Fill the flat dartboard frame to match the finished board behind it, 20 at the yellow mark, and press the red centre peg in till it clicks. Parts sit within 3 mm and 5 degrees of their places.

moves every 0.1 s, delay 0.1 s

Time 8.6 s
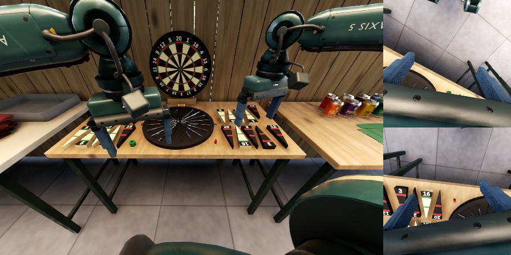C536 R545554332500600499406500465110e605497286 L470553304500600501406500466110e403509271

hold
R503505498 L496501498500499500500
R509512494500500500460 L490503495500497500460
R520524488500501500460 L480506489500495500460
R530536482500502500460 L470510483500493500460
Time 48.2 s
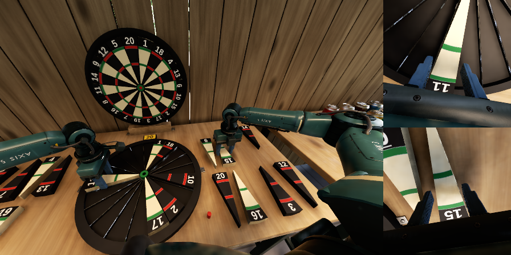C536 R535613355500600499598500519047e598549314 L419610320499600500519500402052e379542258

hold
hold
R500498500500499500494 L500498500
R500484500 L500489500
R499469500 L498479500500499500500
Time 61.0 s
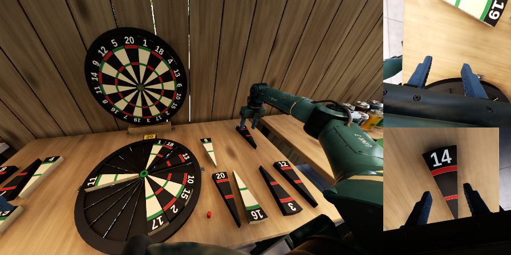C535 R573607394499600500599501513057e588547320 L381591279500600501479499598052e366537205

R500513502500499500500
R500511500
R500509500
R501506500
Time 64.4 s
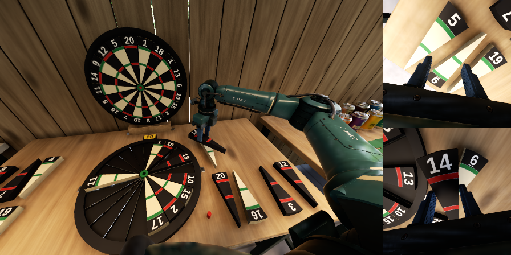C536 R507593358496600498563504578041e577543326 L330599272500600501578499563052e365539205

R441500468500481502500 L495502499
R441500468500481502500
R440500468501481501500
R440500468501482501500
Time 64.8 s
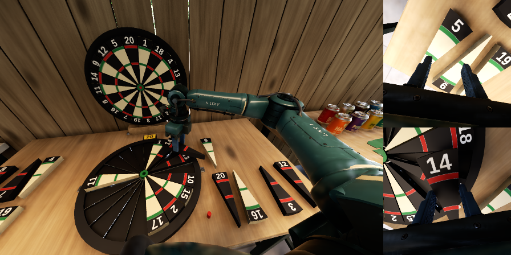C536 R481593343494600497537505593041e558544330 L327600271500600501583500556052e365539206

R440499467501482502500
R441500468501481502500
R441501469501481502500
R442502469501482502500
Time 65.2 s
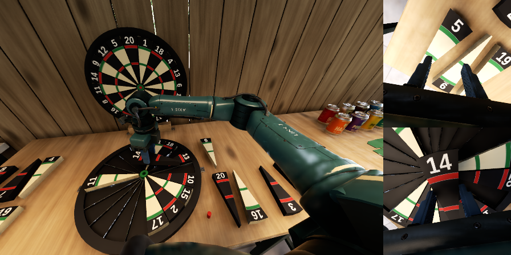C536 R455593329494600497510504599041e533544329 L327600271499600501583500556052e365539206

R449501472502483502500
R459501477502485502500
R472500485501490502500
R484500492500494501500
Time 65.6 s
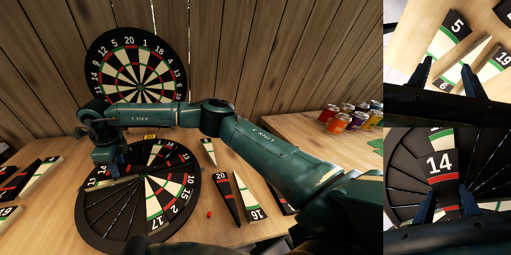C536 R433594316492600497484502599041e512544321 L327600271499600501583500556052e365539206

R493500497
R498500499
hold
hold
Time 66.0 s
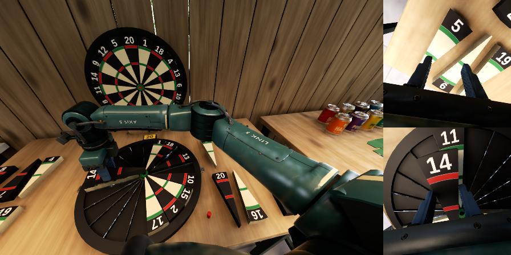C536 R428594314492600496478502598041e508544318 L327600271499600501583500556052e365539206

B500501499
B500505495
B501510490
B502516484
B502521479
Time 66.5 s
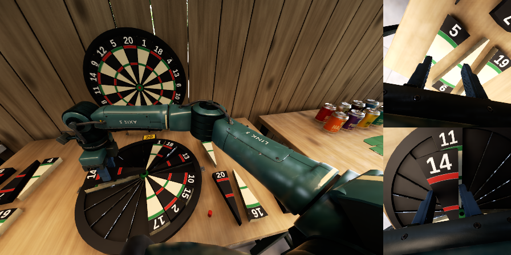C535 R428594314492600496479502598041e508544318 L327600271499600501583500556052e366539206

B502525476
B503529472
B504532469
B504534467
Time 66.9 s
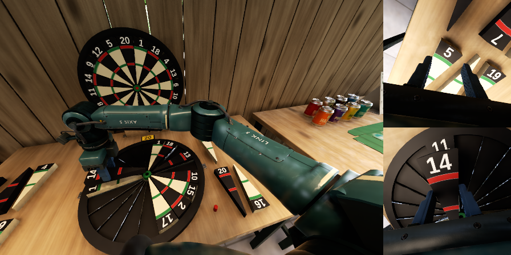C535 R428594314492600496479502598041e508544319 L327600271499600501583500556052e367539205

B504535466
B504535465
B504535465
B504534467
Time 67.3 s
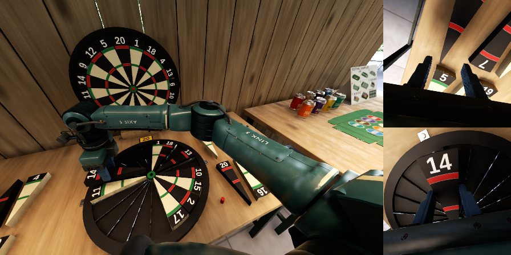C536 R428594314492600496479502598041e509544319 L327600271500600501583500556052e367539205

B504532469
B503529471
B502525475
B502521479
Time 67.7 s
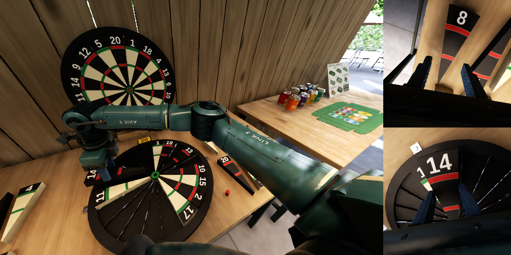C536 R428594314492600496479502598041e508544319 L327600271500600501583500556052e367539205

B502517484
B501511489
B500505494
hold
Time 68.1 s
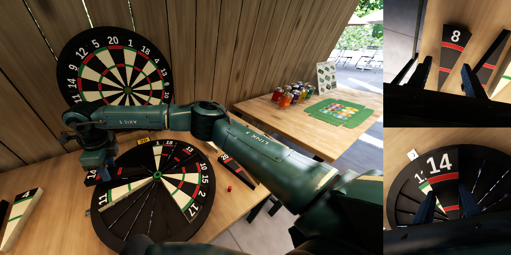C536 R428594314492600496479502598041e508544318 L327600271500600501583500556052e366539206

hold
hold
hold
R501510500
R501519501 L501502500
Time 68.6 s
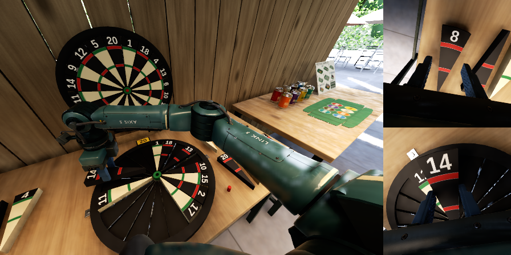C536 R428594314492600496479502598041e508544318 L327600271500600501583500556052e365539206

R502523502 L504511498500502500500
R502522502 L507521496500504500500
R504518501 L505524497
R506512501 L502523499
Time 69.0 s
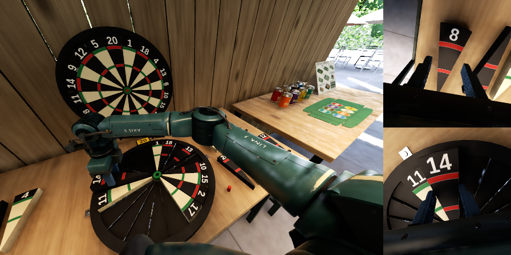C536 R429603314492600496479502598041e509548318 L329604271499600501584500554052e365540205

R508507502 L500517500
R507504502501500499500 L500511500
R504504501501500497500 L500506500
R501505500501500495511 L500503500500500500485
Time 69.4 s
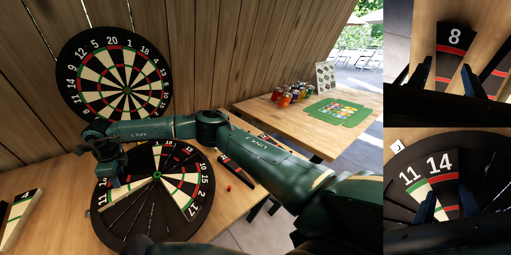C536 R432607315492600497479502598041e511550320 L329612270500600501585500553052e365542206

hold
hold
R500500500
R500498500 L500497500
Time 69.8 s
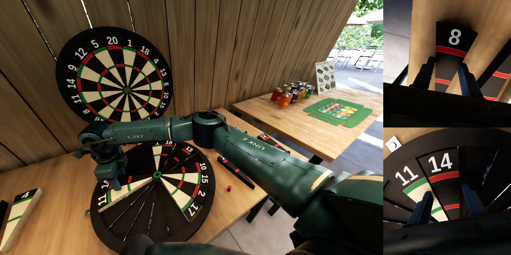C536 R432609315497600498479502598052e509550318 L329613270500600501585500553042e365542206

R500490500 L500484500
R501480501500500500505 L501469500500502500494
R506478505500503500500 L505464501500507500500
R513482511500506499500 L511467503500514500500
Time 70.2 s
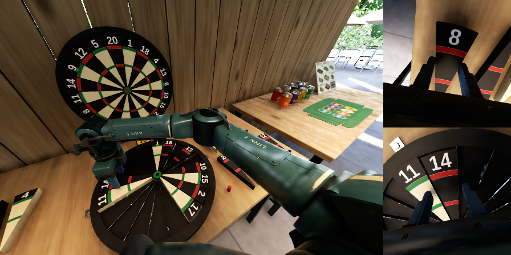C536 R432604315496600498479501598056e509548319 L329606270499600501585500552042e366541204

R524486520499511499500 L521473506499525500500
R533488527499515500500 L530479508499535500500
R539493532500517500500 L534487509499539500500
R540497533500517499500 L535495508499540500500
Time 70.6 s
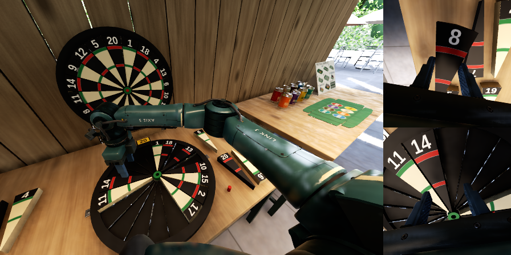C536 R442598323497600498494502600057e519545324 L338594273499600500598501519042e366540202

R540499533499517499500 L535499508499540499500
R541500534499518499500 L536500508499540499500
R540500533500517499500 L536500509499540499500e500496505
R540500533500517499500 L535500509499540499500e500494508
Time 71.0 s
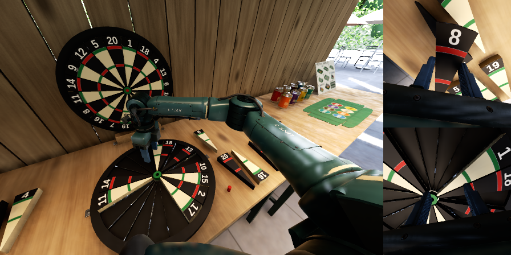C536 R459597338497600498521503598057e535544329 L354593276498600500591501459042e366540202

R541500533500517499500 L535499509499540499500
R541500533500517499500 L535500508498540500500
R540500534500517499500 L536500508498540499500
R540500534500518499500 L536500509498540499500
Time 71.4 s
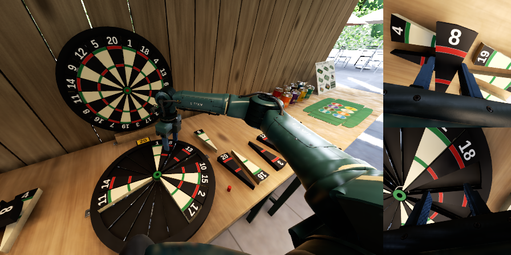C536 R475597351498600498543502590057e550544331 L367593280498600499557500418042e365538206

R540501533500517499500 L535499509499539499500
R541502533500517499500 L535500508499540499500
R541507533500517500500 L535500508498540498500e501492521
R539511532500517500500 L535500509498539498500
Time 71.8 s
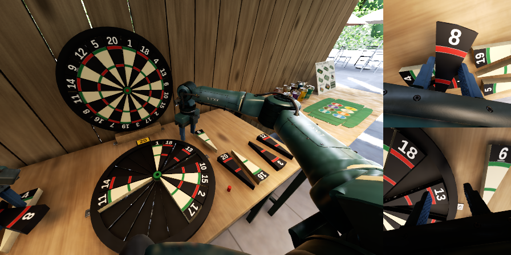C536 R495597368499600498568502574057e560544330 L385593284496600498491497400042e365537213

R535514529500515499500 L535499509498540499500
R528514524501513499500 L535500508498540499500
R519512516501509499500 L535500508498539498500
R512509509500506499500 L536500508498540498500
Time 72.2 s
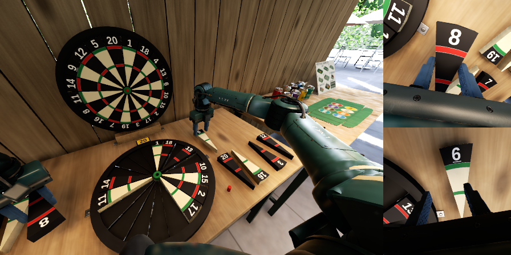C536 R510603381499600498583502556057e564546329 L401593287496600497436495424042e366534224

R505504504 L535499509498540498500e508492530
L535500509498540498500
L535500508498540498500
L535502508498540498500
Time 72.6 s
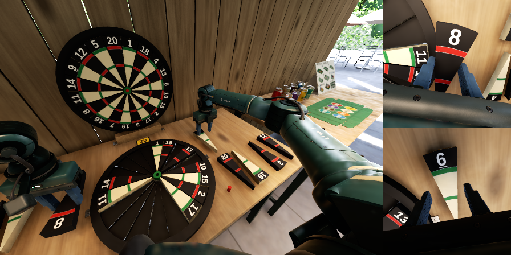C536 R513605383500600498586501551057e564547329 L416593291496600496403495475042e369531237

L535505509497540498500
L535509509497539498500
L530511507498536498500e516502528
L524511506499531498500
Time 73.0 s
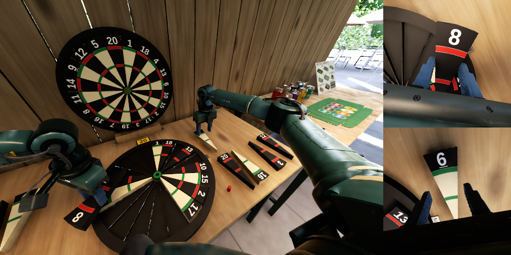C536 R513605383500600498586501551057e564547329 L432595295495600494406497535042e376532252

L517508504499522499500
L510506502499513499500
L505503501
L501500501500502500500
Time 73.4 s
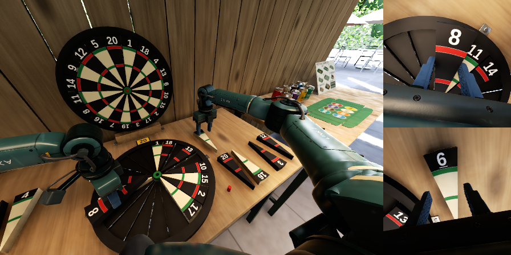C536 R513605383500600498586501551057e564547329 L440599297494600494424500565042e381533259

hold
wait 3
L500500499
L499500499
hold
